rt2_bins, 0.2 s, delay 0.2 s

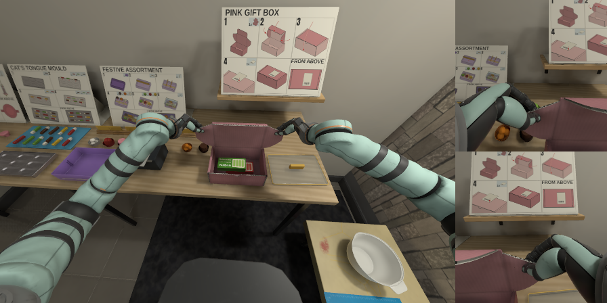R 573 -147 177, 26 65 -71, 93 -38 0, 0, tips 12 35 103, 17 43 105, 6 46 105. L 573 134 177, 26 -65 -71, -93 -37 0, 0, tips 12 -33 104, 17 -42 104, 5 -44 106. Base. Head 4 42. Camera 149 5 557, 65 5 -76, 6 -100 -1

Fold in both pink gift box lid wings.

0 120 135 127 133 126 103 255 128 128 128 128 128 128 128 127 127 120 122 128 123 126 154 253 128 128 128 128 128 128 128 128 128 128 128 128 128 128
